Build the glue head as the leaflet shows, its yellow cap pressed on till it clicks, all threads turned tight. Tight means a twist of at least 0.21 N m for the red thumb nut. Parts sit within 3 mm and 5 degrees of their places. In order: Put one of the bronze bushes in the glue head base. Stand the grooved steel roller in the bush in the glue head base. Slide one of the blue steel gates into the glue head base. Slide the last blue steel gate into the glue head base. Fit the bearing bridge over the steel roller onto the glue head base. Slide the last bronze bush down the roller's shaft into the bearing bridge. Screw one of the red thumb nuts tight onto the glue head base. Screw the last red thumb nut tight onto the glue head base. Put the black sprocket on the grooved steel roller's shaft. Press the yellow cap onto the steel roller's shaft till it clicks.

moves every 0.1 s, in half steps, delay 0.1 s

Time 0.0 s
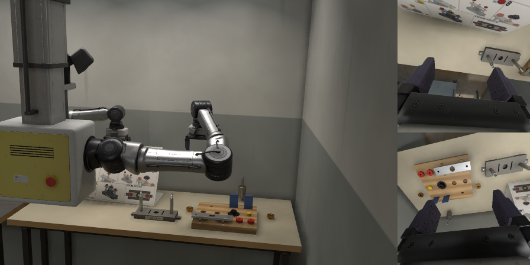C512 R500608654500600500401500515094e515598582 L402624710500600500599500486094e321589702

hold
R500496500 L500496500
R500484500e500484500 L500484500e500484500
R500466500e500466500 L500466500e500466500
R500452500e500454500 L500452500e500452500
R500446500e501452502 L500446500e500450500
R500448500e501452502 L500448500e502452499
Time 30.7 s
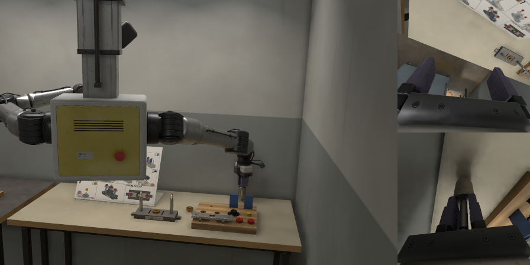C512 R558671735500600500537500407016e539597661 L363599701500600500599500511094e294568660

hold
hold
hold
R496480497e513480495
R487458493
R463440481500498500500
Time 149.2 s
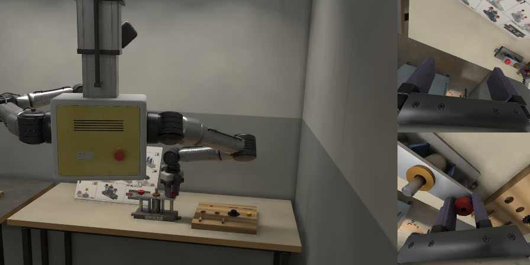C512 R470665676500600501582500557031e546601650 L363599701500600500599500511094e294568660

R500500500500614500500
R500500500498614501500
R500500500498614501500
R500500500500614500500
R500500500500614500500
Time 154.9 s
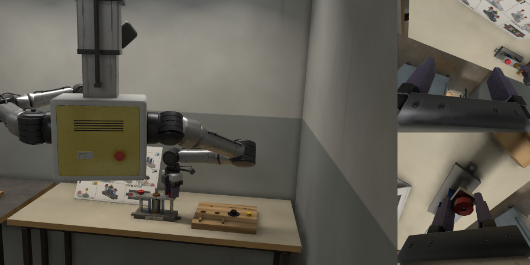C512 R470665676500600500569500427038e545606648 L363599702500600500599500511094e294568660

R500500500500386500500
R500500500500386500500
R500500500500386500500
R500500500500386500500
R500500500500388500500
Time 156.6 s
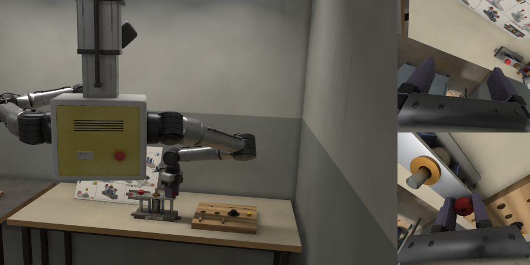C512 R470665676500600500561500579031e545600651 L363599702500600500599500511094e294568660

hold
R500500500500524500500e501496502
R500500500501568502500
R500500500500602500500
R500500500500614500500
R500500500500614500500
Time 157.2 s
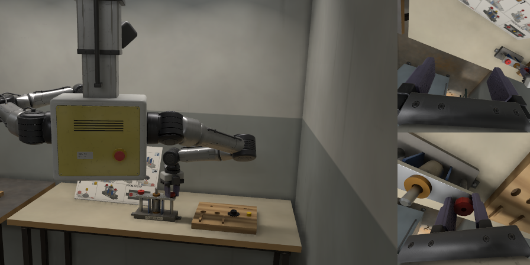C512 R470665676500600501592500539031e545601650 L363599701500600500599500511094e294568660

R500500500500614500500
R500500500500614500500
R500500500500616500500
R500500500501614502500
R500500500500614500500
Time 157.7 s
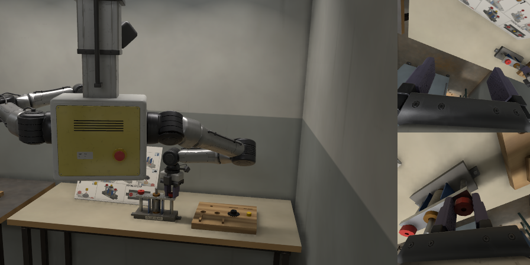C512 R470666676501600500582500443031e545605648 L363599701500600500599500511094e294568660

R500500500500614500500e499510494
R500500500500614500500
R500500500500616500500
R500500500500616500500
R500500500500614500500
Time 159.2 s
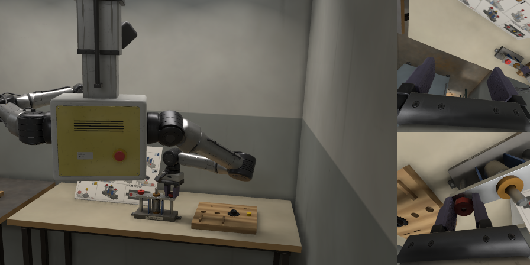C512 R470666676500600500413500549031e543618640 L363599701500600500599500511094e294568660

R500500500500616500500
R500500500500592500500
R500500500500550500500e497506495
hold
hold
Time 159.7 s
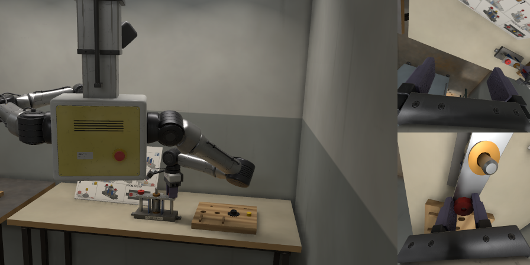C512 R470666676500600500466500594030e541623636 L363599702500600500599500511094e294568660

hold
R500500500500502500510
R500500500500502500508
hold
hold
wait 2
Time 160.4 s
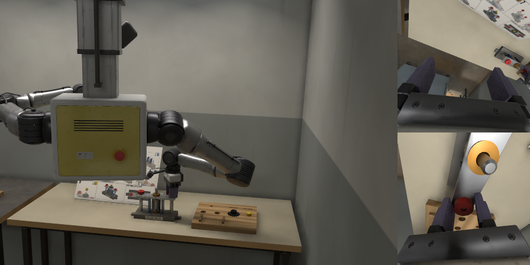C512 R470666676500600500467500594038e542623636 L363599701500600500599500511094e294568660

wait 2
R500482500
R504464500
R525452501
R551458499500502500505
R578480499500504500500
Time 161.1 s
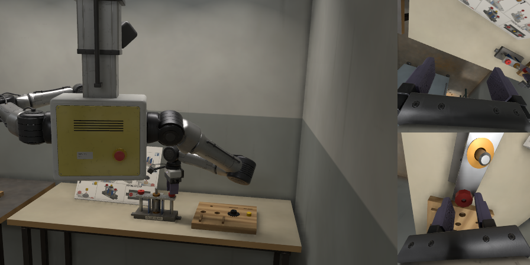C512 R472660676500600500467500594038e543620637 L363599702500600500599500511094e294568660

R594508499
R603522499500504500500
R605524498500504500500
R605524498500504500500
R603524499500504500500
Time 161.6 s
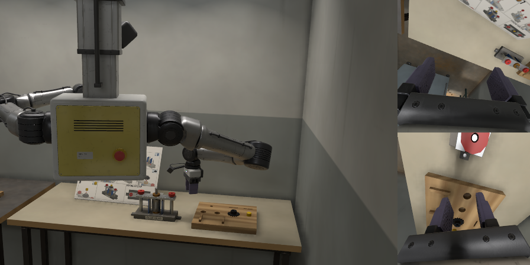C512 R495660675499600500470500595043e558600625 L363599701500600500599500511094e294568659

R603524499500504500500
R603524499500504500500
R603524499500504500500
R603524499500504500500
R601526500500504500500
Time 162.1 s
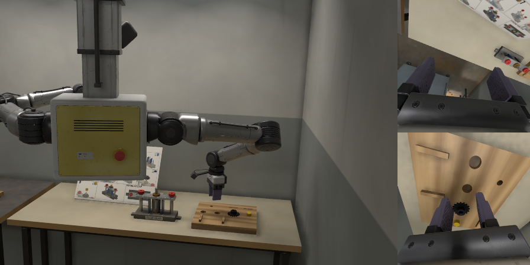C512 R521667675499600500473500596043e563579618 L363599701500600500599500511094e294568659

R594528499500504500500
R564530499
R533532499
R509522500
hold
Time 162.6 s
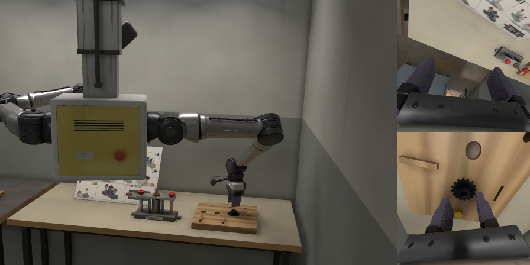C512 R541674675499600500476500597043e564575617 L363599701500600500599500511094e294568660

R500500500
hold
R500502500
R500512500
R500524500
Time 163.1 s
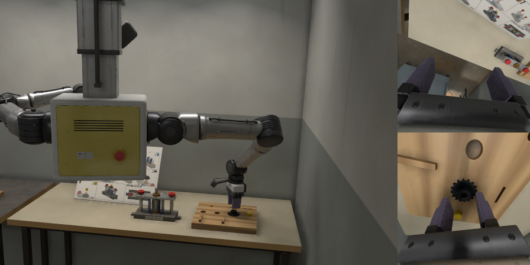C512 R541675675499600500476500597043e563576617 L363599701500600500599500511094e294568660

R500532500
R500532500
R500528500
R498522501
R500512500
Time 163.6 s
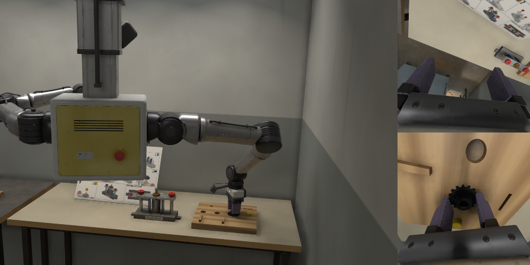C512 R541682675499600500476500597043e563582617 L363599702500600500599500511094e294568660

R500504500
hold
R500500500499500498460
R500500500499500498460
R500500500500500500460
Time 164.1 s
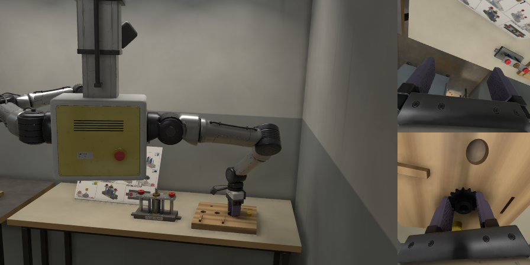C512 R541684675500600500476500597043e563584617 L363599701500600500599500511094e294568660

hold
R500500500
R500500500500500500464
hold
hold
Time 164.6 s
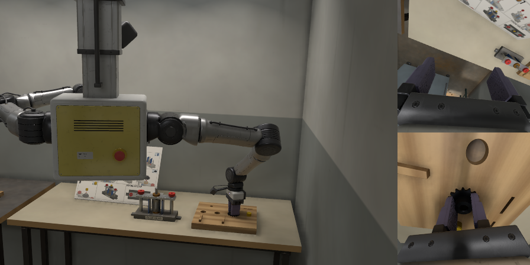C512 R541684675500600500476500597027e563584617 L363599701500600500599500511094e294568660

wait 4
R489484501
R473466500
R443454502
R414454503
R395456506
R390456504
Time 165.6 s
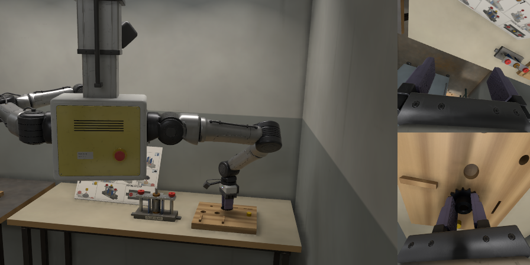C512 R533677675500600500476500597027e563582618 L363599701500600500599500511094e294568660

R393458505
R394458502
R392458503
R392458503e470574538
R393458505e460576549
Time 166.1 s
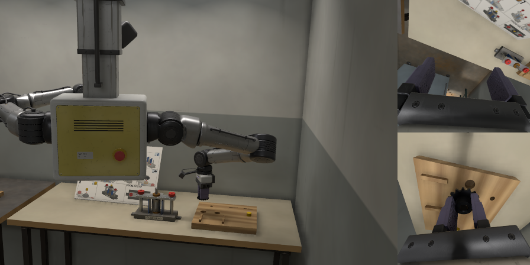C512 R503665676500600500476500597027e559596622 L363599701500600500599500511094e294568660

R393458505
R393460505
R392460503
R394458502
R394460502e416550583
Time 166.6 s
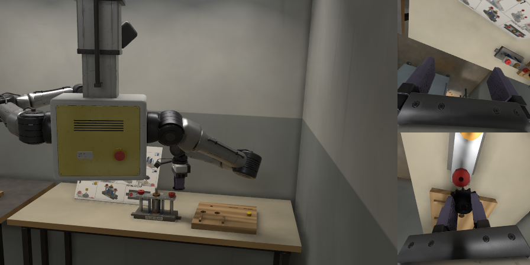C512 R475654678500600500476500597027e546616637 L363599701500600500599500511094e294568660

R401476503e424522585
R414494503500498500500e439504574
R449514501e465502538
R480526501e489506505
R500522500
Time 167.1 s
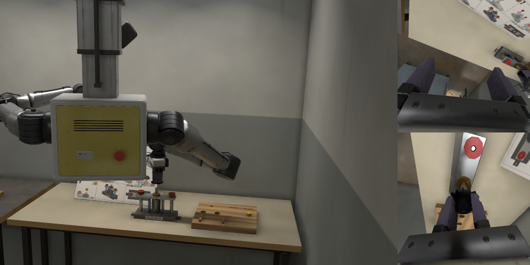C512 R452650678500600500475500597027e528623655 L363599702500600500599500511094e294568660

hold
hold
R500500500
hold
hold
hold
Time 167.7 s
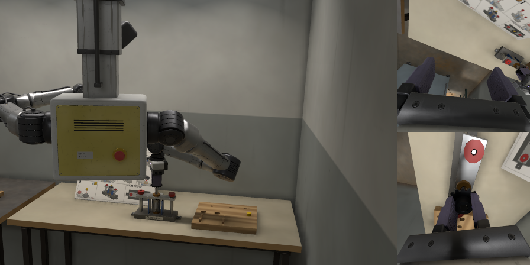C512 R452653678500600500475500597027e529624654 L363599701500600500599500511094e294568660

R500508500
R500516500
R500520500
R500520500
R500524500
R500528500
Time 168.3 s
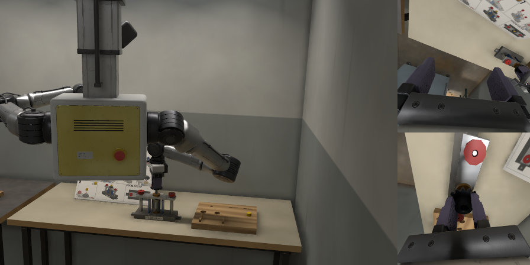C512 R452656678500600500475500597027e529625653 L363599701500600500599500511094e294568660

R500528500
R500524500
R500514500
hold
R500502500
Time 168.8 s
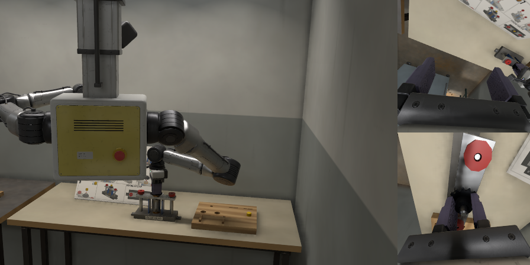C512 R452663678500600500475500597027e529627651 L363599701500600500599500511094e294568660

hold
R500502500500500500511
hold
hold
hold
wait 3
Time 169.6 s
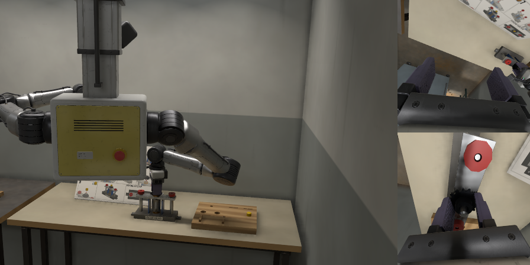C512 R452663678500600500475500597038e529627651 L363599701500600500599500511094e294568660

hold
R500478500
R504456500
R530438501
R559442497500498500497
R589470495500496500497
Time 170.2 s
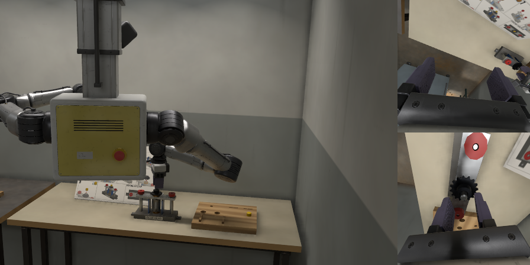C512 R454656678500600500475500597038e530624652 L363599702500600500599500511094e294568659

R606504493
R613526492500498500500e589424423
R614530494500496500500
R614530496
R614530496500496500500
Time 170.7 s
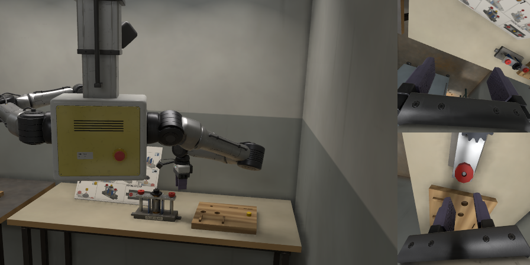C512 R483656677499600500472500596035e551606636 L363599701500600500599500511094e294568659

R614530494500496500500
R614528494500496500500
R614528494500496500500
R614530494
R614530494502496499500
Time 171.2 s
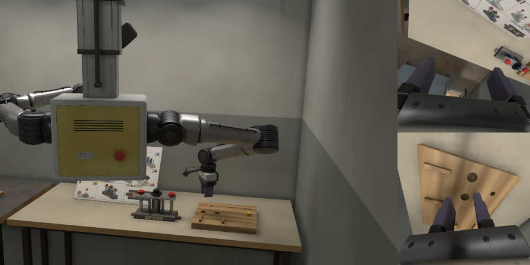C512 R512664675499600500468500595035e562585621 L363599701500600500599500511094e294568659

R614530494
R614528494499496498500
R612528495
R611530493500496500500
R606528493
